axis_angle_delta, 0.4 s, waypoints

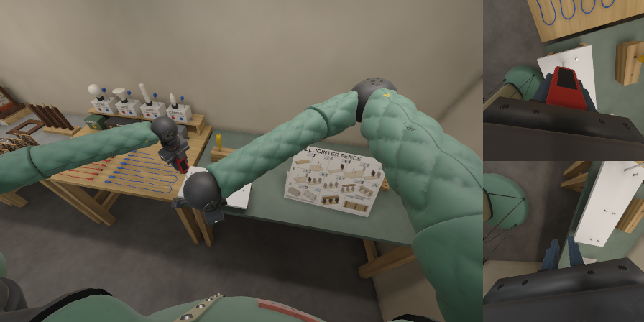R 420 114 313, 26 0 -97, 89 39 24, 18. L 653 311 267, 8 -1 -100, 82 -57 7, 42. Base. Camera 140 10 868, 68 4 -74, 7 -100 0

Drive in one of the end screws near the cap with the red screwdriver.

right position: 0.0 0.0 0.0; rotation: -0.09 1.00 0.04 0.1
left position: 0.0 0.0 -0.5; rotation: 0.07 -0.54 -0.84 0.9; gripper: 3.2
base: 0.0 0.0 0.0
